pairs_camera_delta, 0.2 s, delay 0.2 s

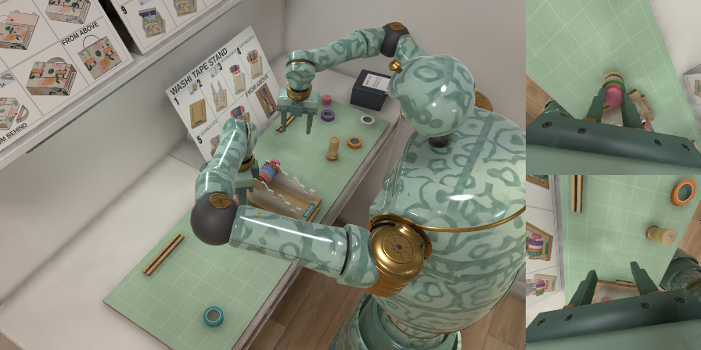R 97 -137 1370, 0 69 73, 99 11 -10, 60. L -56 55 1226, -1 68 73, -18 -72 67, 28. Base. Camera 1048, 0 -68 -73

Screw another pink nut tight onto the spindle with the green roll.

R: position x=-1 y=+0 z=+0 rotation rx=-0.1 ry=+0.0 rz=-0.1 | L: position x=-1 y=+3 z=+2 rotation rx=-0.5 ry=+33.3 rz=+34.7 grip=-28 | base forward=+0 left=+0 turn_left=+0.0
